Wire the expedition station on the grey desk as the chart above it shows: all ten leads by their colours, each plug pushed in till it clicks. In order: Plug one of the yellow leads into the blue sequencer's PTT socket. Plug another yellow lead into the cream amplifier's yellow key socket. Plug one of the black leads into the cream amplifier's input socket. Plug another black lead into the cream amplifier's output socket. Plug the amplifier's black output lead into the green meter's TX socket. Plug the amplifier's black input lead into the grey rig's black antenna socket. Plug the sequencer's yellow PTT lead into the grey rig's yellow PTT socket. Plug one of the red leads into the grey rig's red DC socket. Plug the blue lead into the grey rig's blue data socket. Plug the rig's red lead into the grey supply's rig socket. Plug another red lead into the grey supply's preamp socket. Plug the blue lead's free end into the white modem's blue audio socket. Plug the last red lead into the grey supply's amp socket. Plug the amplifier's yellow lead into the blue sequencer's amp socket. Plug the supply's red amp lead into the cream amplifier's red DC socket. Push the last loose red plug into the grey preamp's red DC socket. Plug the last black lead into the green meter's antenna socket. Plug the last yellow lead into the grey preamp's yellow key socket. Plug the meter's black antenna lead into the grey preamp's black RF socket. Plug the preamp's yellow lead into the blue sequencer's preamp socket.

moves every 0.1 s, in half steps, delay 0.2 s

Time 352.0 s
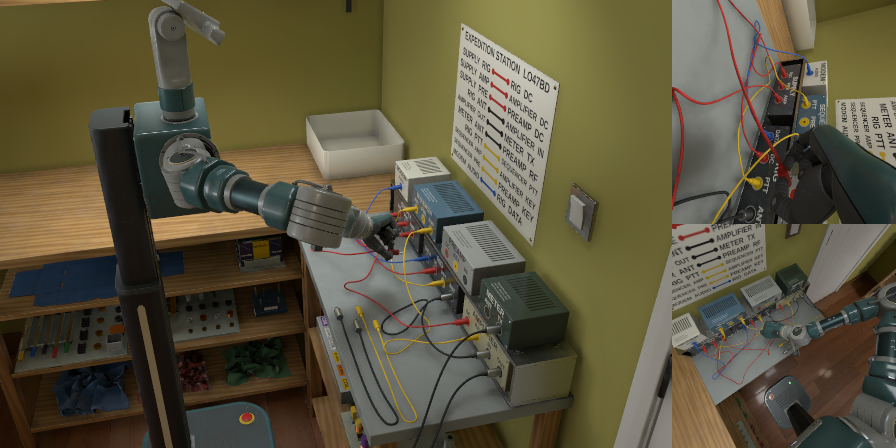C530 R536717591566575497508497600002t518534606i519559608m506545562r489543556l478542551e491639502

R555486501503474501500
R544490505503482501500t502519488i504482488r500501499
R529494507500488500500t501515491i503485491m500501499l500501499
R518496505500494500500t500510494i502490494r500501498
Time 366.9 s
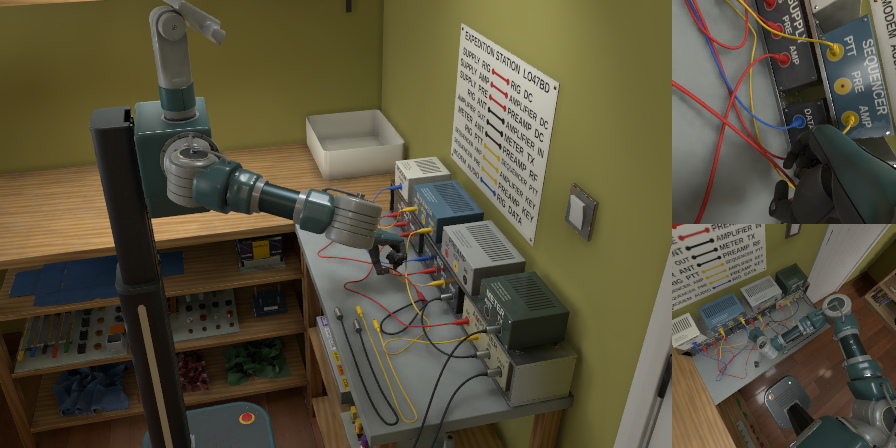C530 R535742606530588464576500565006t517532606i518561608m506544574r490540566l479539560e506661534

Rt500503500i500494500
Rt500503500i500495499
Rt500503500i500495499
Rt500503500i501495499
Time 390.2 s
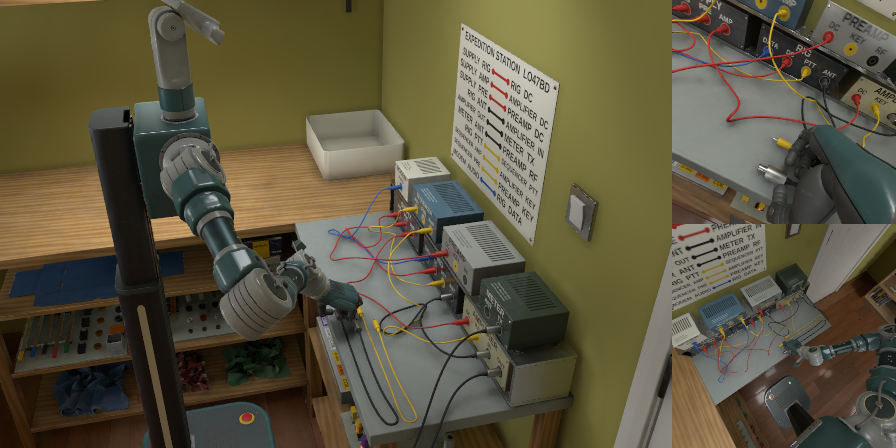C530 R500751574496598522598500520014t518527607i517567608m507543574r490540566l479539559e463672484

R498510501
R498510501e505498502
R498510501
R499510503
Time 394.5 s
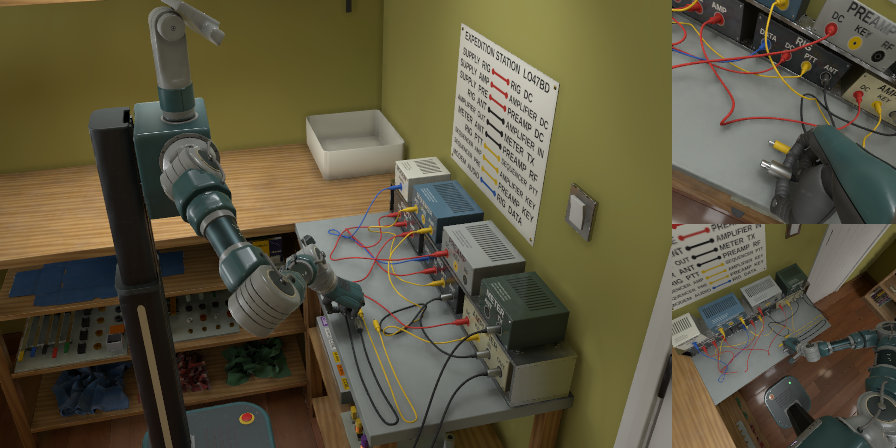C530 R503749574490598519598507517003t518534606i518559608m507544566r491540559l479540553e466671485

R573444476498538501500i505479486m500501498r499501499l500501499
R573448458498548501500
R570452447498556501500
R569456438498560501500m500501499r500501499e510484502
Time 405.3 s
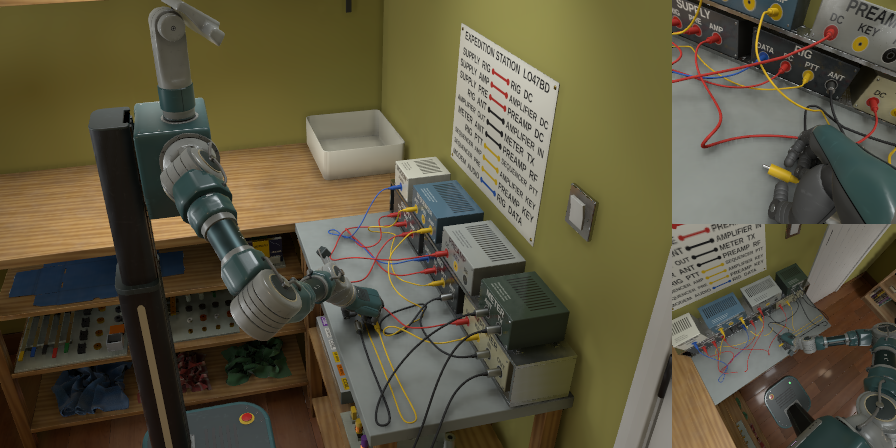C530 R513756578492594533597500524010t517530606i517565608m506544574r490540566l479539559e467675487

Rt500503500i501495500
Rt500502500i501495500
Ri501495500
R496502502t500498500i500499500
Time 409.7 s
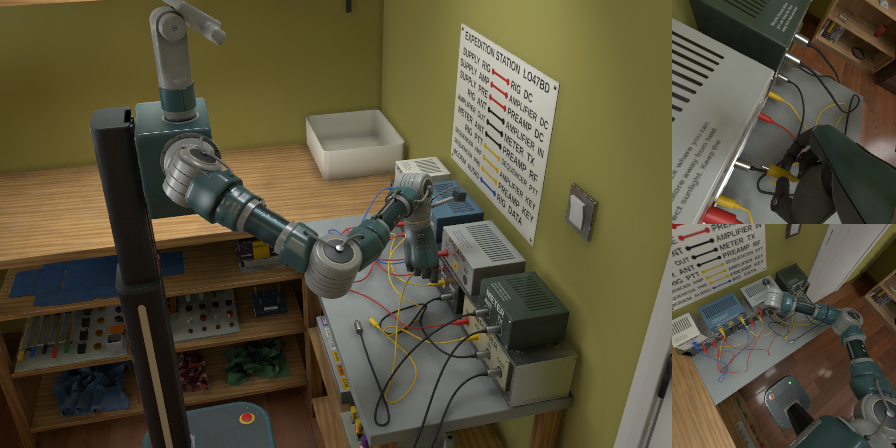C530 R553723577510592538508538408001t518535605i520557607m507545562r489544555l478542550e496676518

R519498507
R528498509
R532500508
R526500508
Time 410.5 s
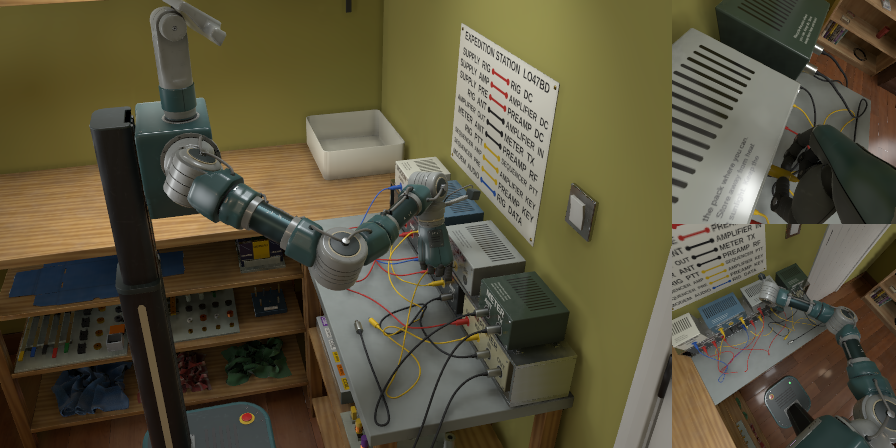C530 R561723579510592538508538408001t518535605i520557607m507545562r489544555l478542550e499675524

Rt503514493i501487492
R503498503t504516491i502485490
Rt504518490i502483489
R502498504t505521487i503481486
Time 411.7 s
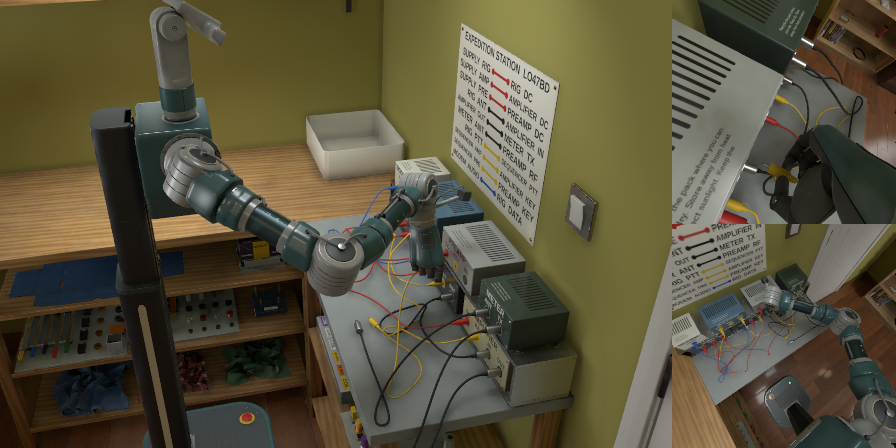C530 R555723578511592538509538408000t519536606i519557607m506545562r489544555l478542550e496676519

hold
hold
R506498504501496493500
R515498504502492486500
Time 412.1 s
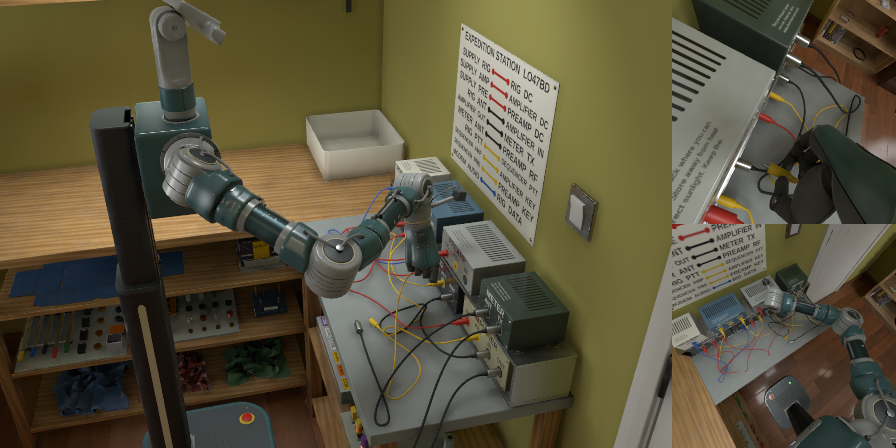C530 R553723578510592539509538408001t519535606i518557607m506545562r490544555l477542550e496676518

R525498506504490480500m500500501r500500501l501500500
R530498508505488478500
R526498508504492485500
R518498505501496493500t501510495i502490495
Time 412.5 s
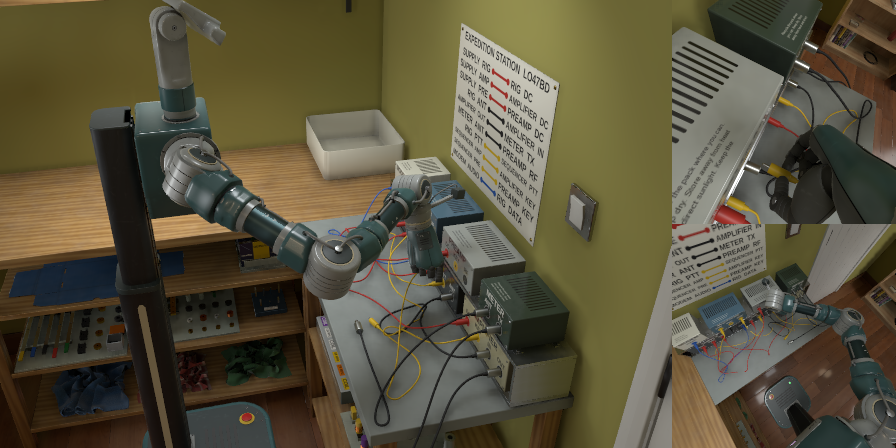C530 R557723578517590541517538409001t519535606i518557607m506545562r490544555l477542551e495676517

R511498506500500496500t501509496i502491495
R505500502
Rt501510495i502490494
R501498502t501512494i502488493
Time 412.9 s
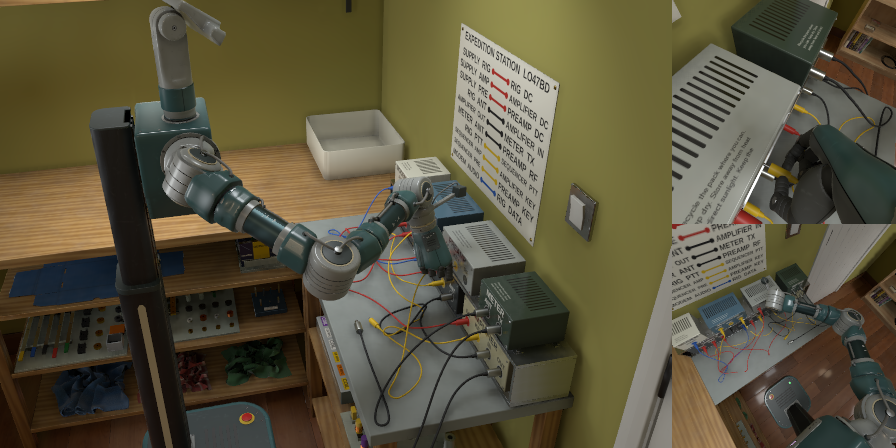C530 R562723580521588543524538411001t519535605i519557607m506545563r490544556l478542551e495676517

Rt502514492i503486491
Rt502516491i503484490
R500496504t503519488i503481486
Rt503520487i504481486
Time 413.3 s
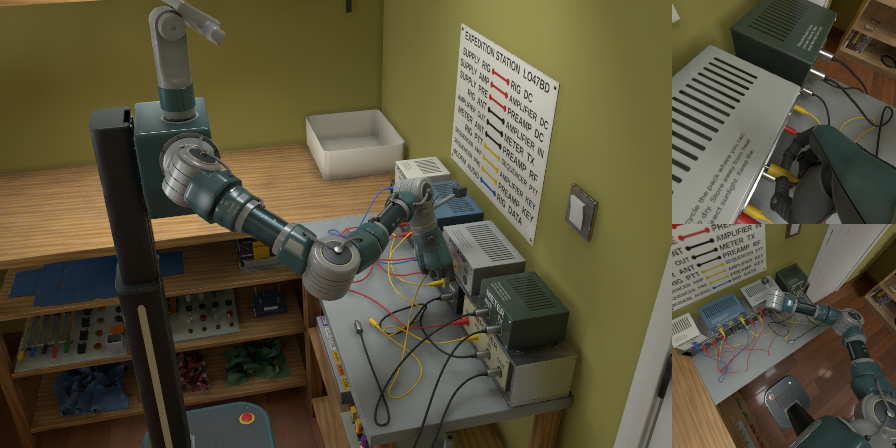C530 R562723579522588543523538411001t519536605i521557608m506545563r490544556l478542551e495677517

R502498504t503521487i505480486
R503498503
R504496505
hold
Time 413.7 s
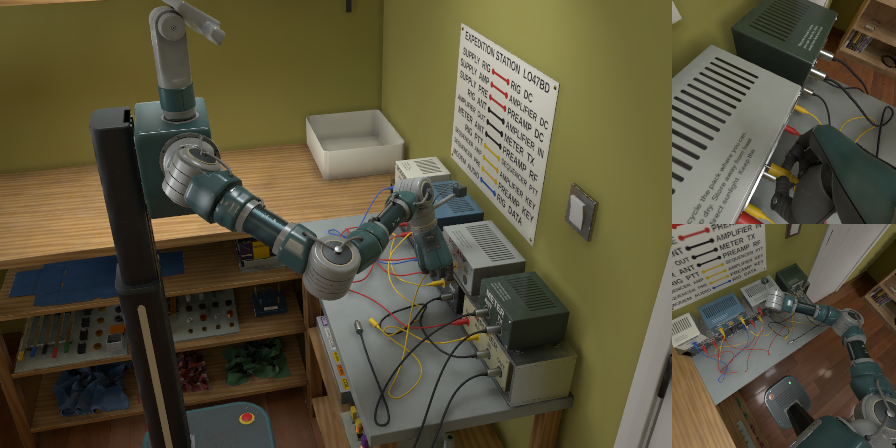C530 R562723580522588543524538411000t518536605i519557607m506545563r490544556l478542551e495677517

hold
hold
R502498504500502500500
R503496503500504500500
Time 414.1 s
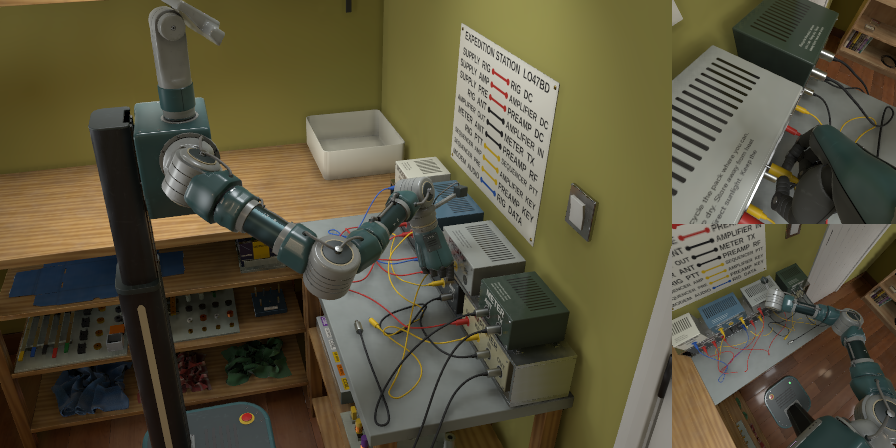C530 R563723580522588543523538411000t518536605i519557607m506545563r490544556l478542551e495677518

R509496505500508500500
R514496507500510500500
R517494508500508500500
R517494508501506497500
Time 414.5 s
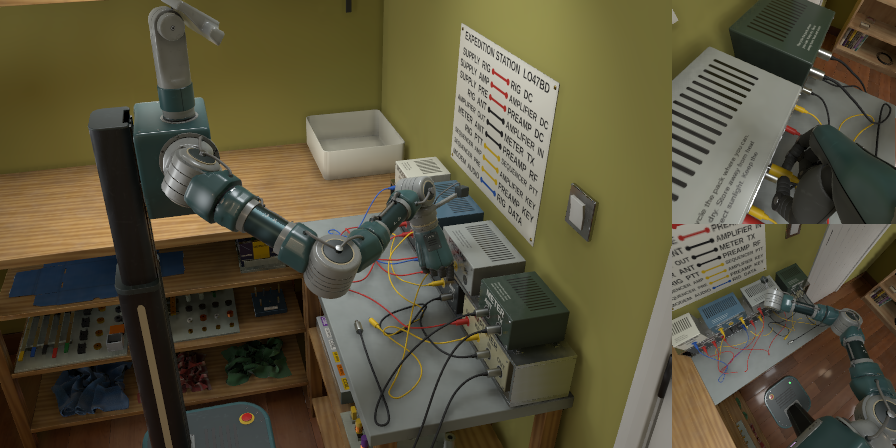C530 R563723580523588542520538410000t517536605i518557607m506545563r490544556l478542551e496677519

hold
R509494505
R509494505500500500500
hold
Rt504516491i503483490
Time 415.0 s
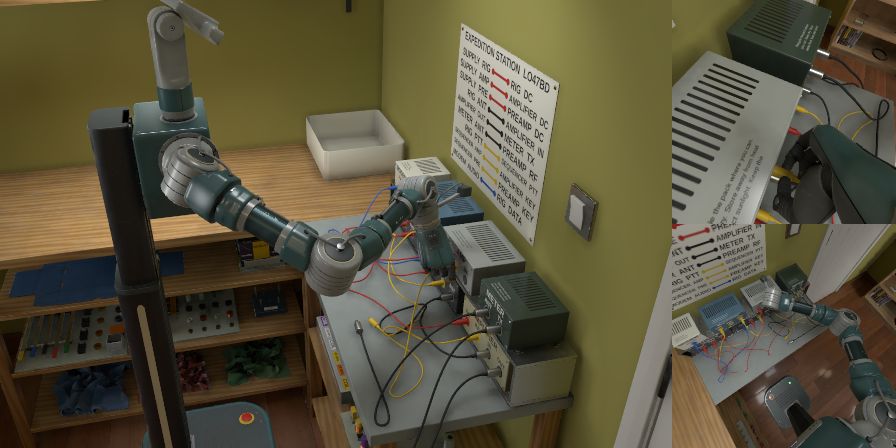C530 R565723580525588541516538409000t516536605i518557607m506545563r490544556l478542551e497677521

R503496503t501506497i501494497
R499496503t500499500i500500501
R496498502t500499500i499501500
Rt501498500i500501499
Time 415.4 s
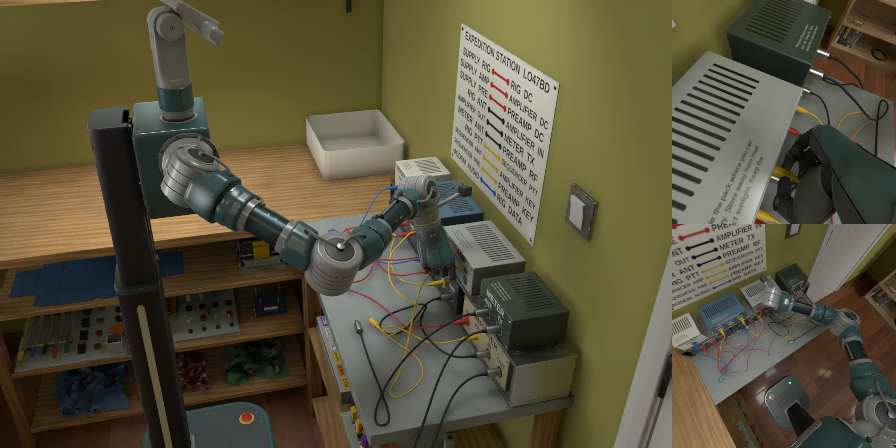C530 R565723580525588541516538409000t516536605i519557608m506545563r490544556l478542551e497677521

R495498502t501497500i500502499
R494498501t500494500i499506499m500499502r500499501l500499501
R490492498t500495501i499506500m500499505r500500503l501497503
R483484492t501498501i500504500m500500506r500498506l501498505
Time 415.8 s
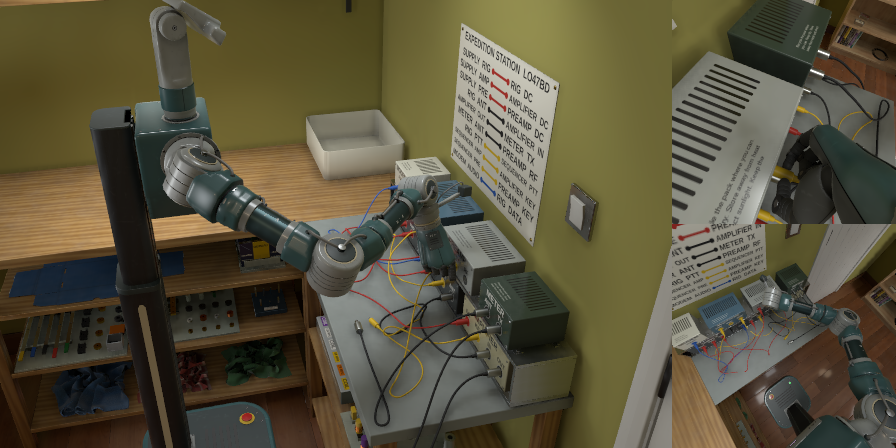C530 R565723580525588541517538409004t516534605i518560608m506545563r490544556l478542551e497677520

R467476484499496498500t501497501i500503501m500500506r500499503l501499503e490484467
R448472477498488496500i500502500m500500506r500498505l501500505
R429474475498478495500m500499505r500499504
R419484475496470495500r500499504l500500504
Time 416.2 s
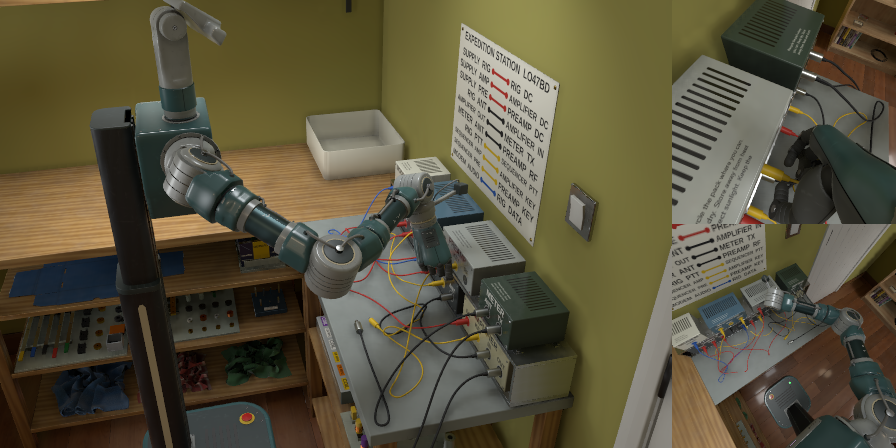C530 R561720578525588541518538409011t517529606i518566608m506544569r490542561l478540555e495675516

R422498478494460492500l500500502
R434510479492450488500m500500501r500500502
R446518483492442486500
R456522485492436486500
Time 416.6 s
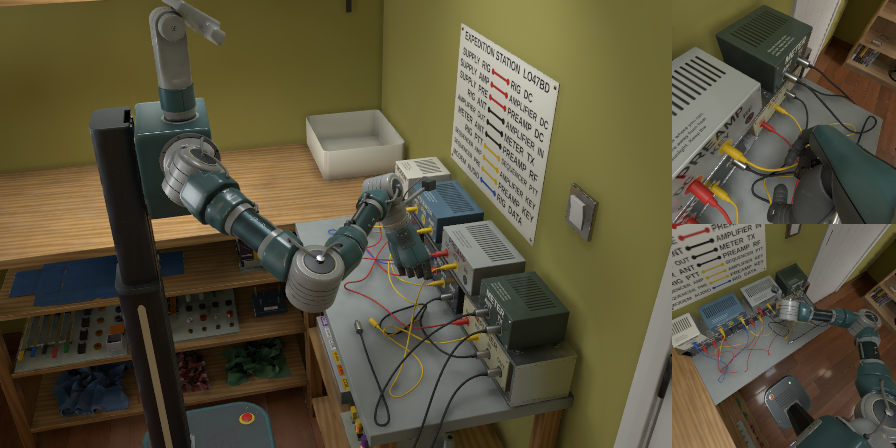C530 R545717573520588544539533414014t517527607i518567608m506543574r490541565l478539559e486673502

R459524486492436486500
R460524483493436484500
R460526483493436484500
R458530484492436486500
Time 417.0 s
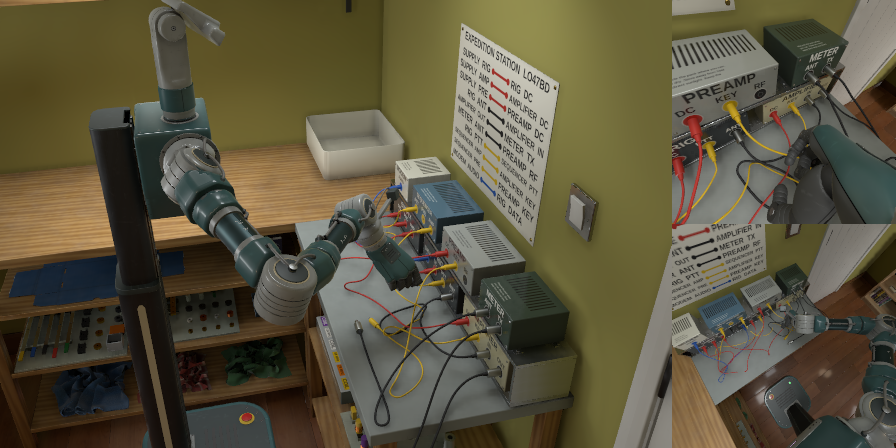C530 R534722569509589544577522440014t517527607i518567608m506543574r490541566l478539560e473669489

R452540486492438486500
R447552484493442485500
R442566482494448487500
R442576482495456489500
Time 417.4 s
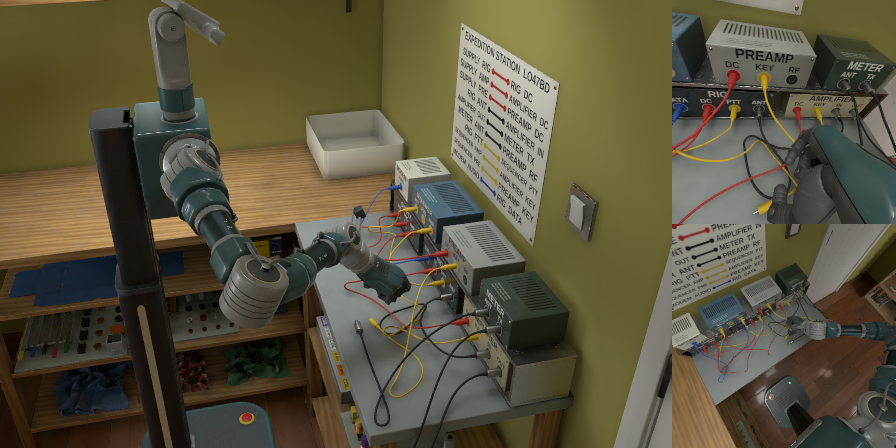C530 R525729565498592540598510483014t517527607i517567608m506543574r490541566l478539560e462662480

R448570486496468491500
R457558491498478495500
R471538493
R484520498500498500500
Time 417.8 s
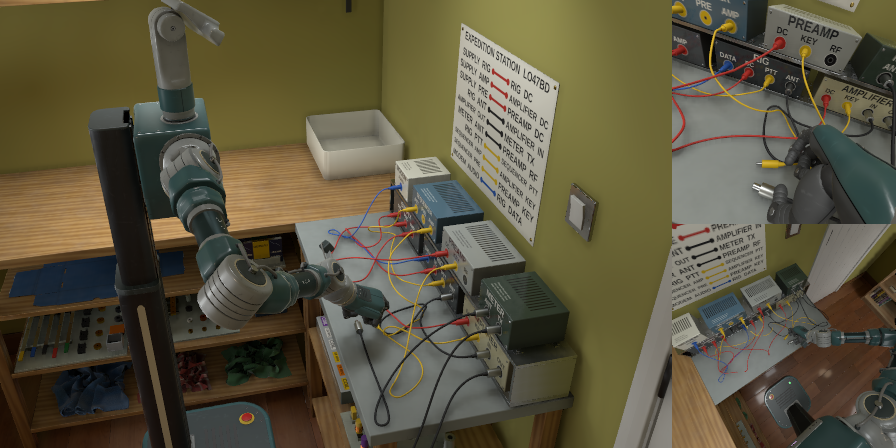C530 R513744561493594534599501516014t517527607i517567608m506543574r490541566l478539560e455661477

R494508501
R496502502
hold
hold
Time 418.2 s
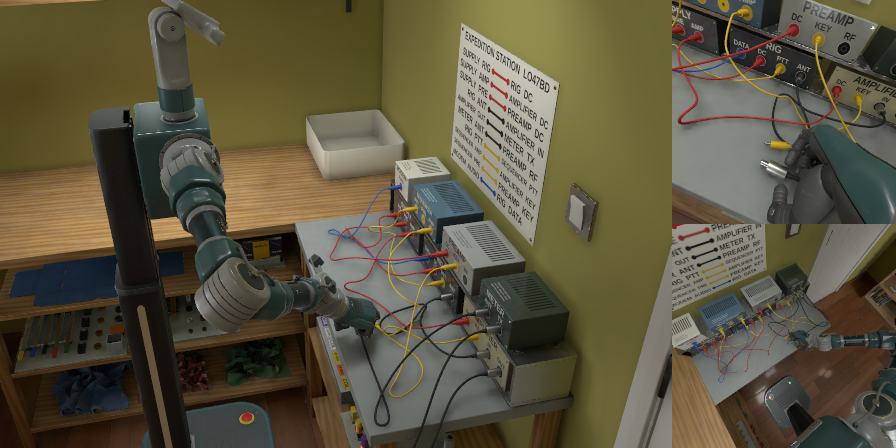C530 R509750560493594534598500521014t517527607i518567608m506543574r490541566l478539560e455662477

hold
R501500502500502500500
R504502505500504500500
R507502506500504500500
R507502506500506500500e508502503
R504504505e509502505
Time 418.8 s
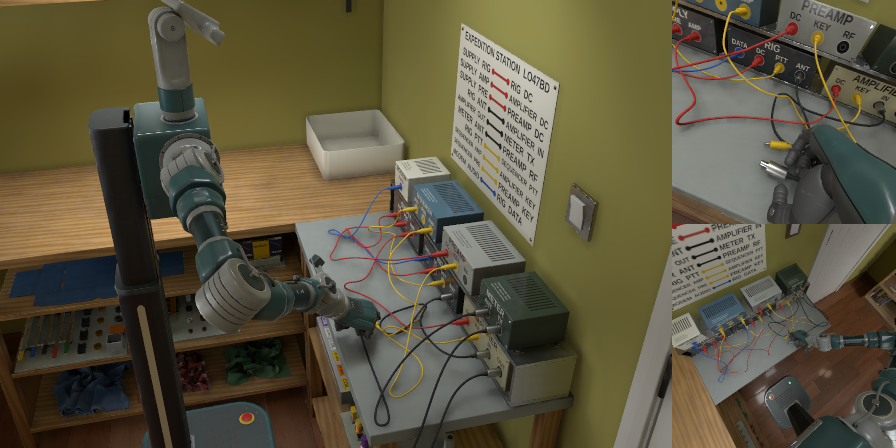C530 R509750561493594534598501519014t517527607i517567608m506543574r490541566l478539560e455662478

R502506505499504498500
R500508504
R499510503
R500510500
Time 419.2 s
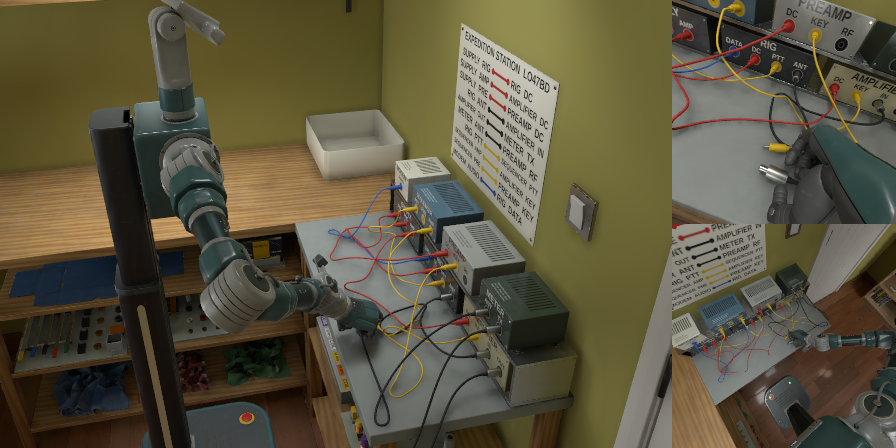C530 R511751561494594534599500516014t517527607i517567608m506543574r490541566l478539560e457664479

R498510501
R498510501
R498510501
R499510503
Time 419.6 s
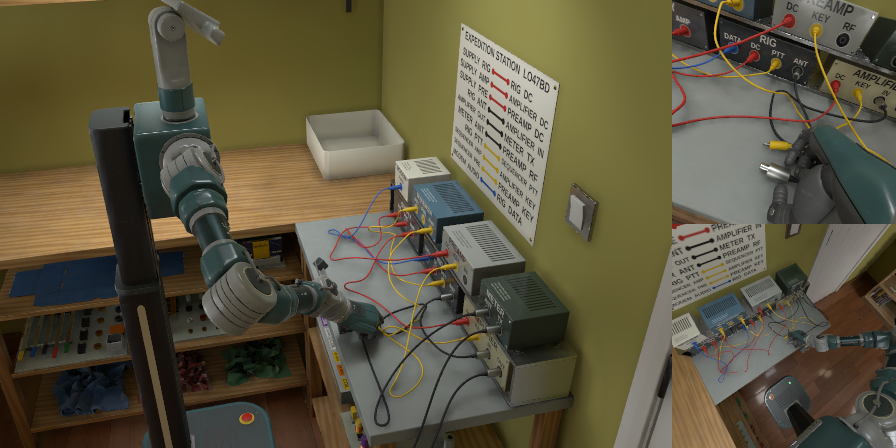C530 R511754561494594534599500515014t517527607i518567608m506543574r490541566l478539560e457665479

R497510503
R498498501
R498498501
hold
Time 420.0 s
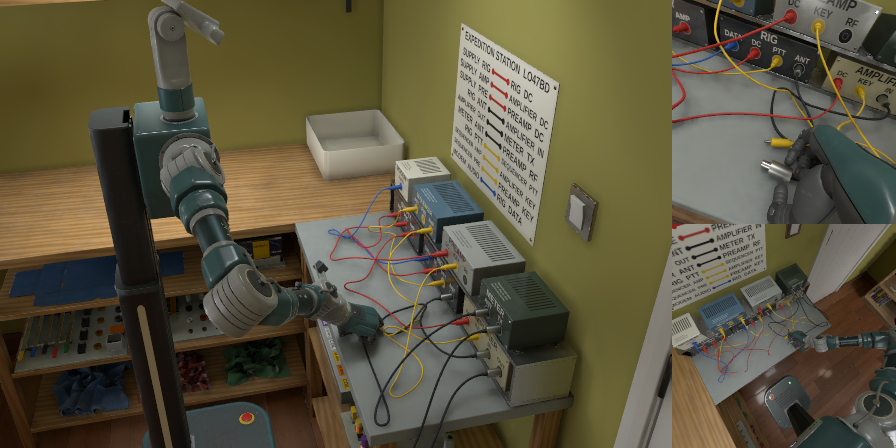C530 R511756562495594534599500515014t517527606i518567607m506543574r490541566l478539560e457667480

hold
hold
hold
hold
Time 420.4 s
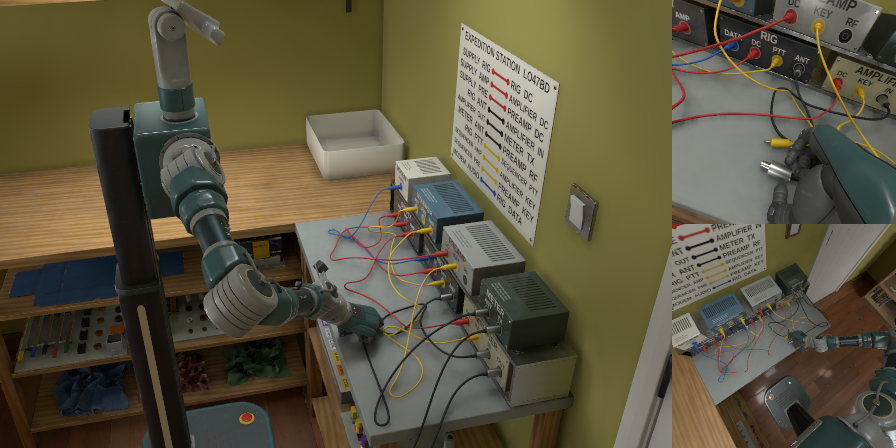C530 R511755562495594534599500515014t517527606i518568607m506543574r490541566l478539560e457666479

Rt500503500i500498500
Rt500505500i500495500
hold
Ri500495500
R498498501i500495500
Rt500501500
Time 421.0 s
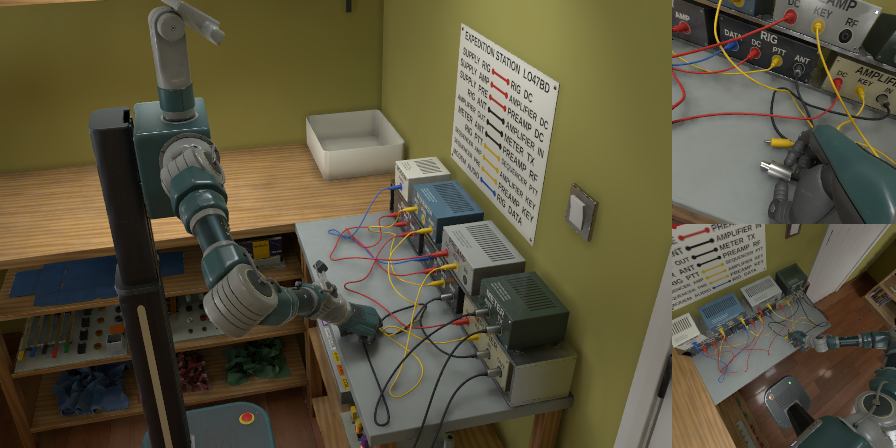C530 R511755562495594534599500515008t517531606i518564608m506543574r490541566l478539560e457666479

Rt501501498i501496498
Rt501510494i502489493m500500497r500500497l501500498
Rt502519490i504482488
Rt503522488i505480487m500500497r500500497l501500497
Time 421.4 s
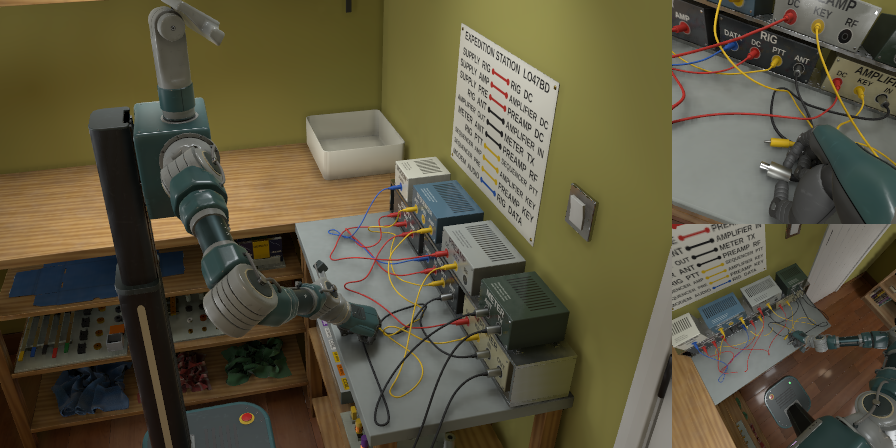C530 R511755561495594534599500515006t517531606i518561608m506543574r490541566l478539560e457666479

Rt503521489i504480488m500500497r500500497
R496494502m500500497l501500498
R498486501m500500497r500500497l500500498
R503470501501506502500m500500497l500500498
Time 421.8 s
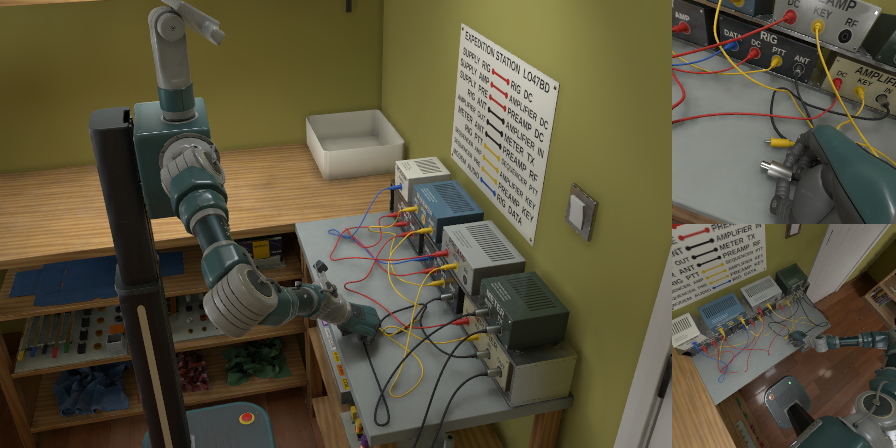C530 R511755561495594534599500515003t518533605i518559606m506543570r490541563l479539557e457666479

R509452500502512504500m500500497r500501497l500500498
R519436498502524505500
R525426497504536509500m500500497r500501497l500501498
R534428498506546513500
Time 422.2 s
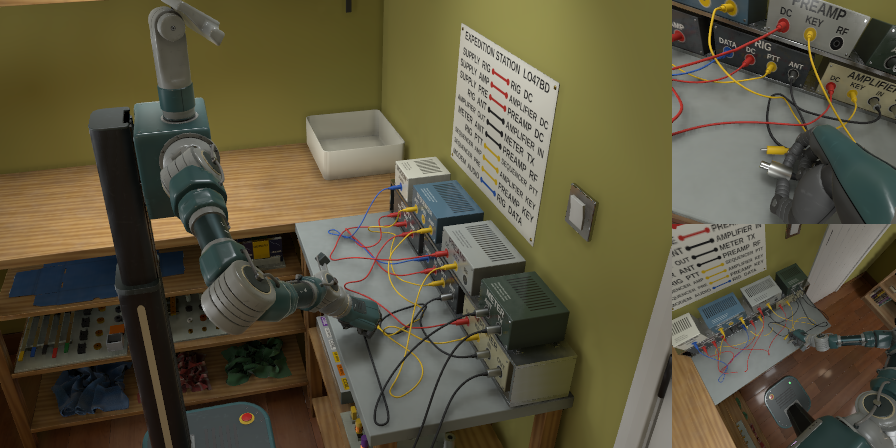C530 R512749561495594535599502511003t518534605i519559607m506543566r490541560l479539554e456663478

R541438495507554515500
R544448496507560516500m500501499r500501499l500501499
R546456495507564516500
R547464497507564516500
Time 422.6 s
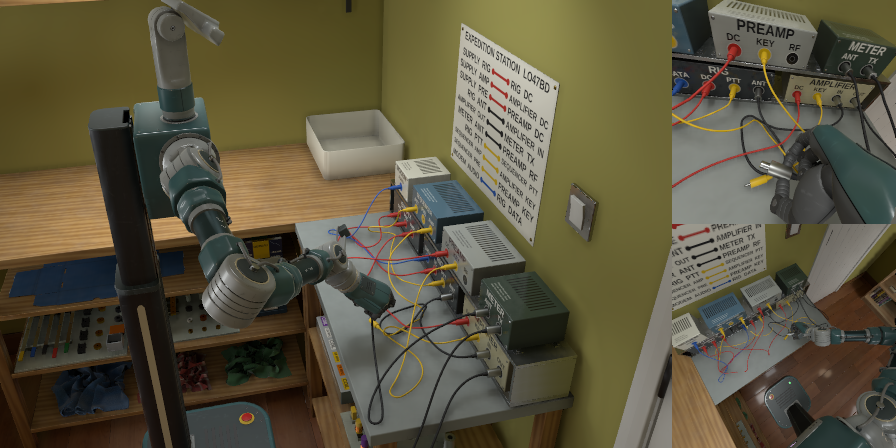C530 R520734560499592540597511477003t518534605i519560607m506543564r490541557l478540552e458661478

R548470498507564516500e546524530
R552476503507564516500e555526539
R553484507507564516500e558528546
R552490509507560516500e555530550
